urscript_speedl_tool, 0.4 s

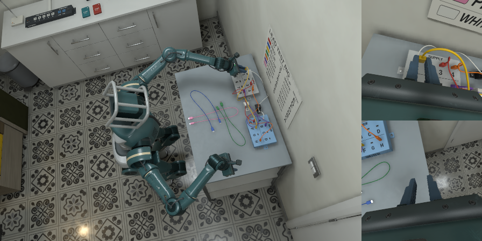R 45 1530 368, 43 90 9, 19 1 -98, 25. L 153 1598 1007, 73 67 13, 19 -2 -98, 15. Base. Camera 1699, -15 91 39, 99 16 0

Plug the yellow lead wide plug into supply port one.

speedl(in_tool([0.000, 0.000, 0.000, 0.00, 0.00, 0.00]), a=5) # right
rq_move(197) # right
speedl(in_tool([-0.023, -0.019, 0.056, 0.00, 0.07, 0.01]), a=5) # left
rq_move(255) # left
set_base([0.000, 0.000, 0.000])
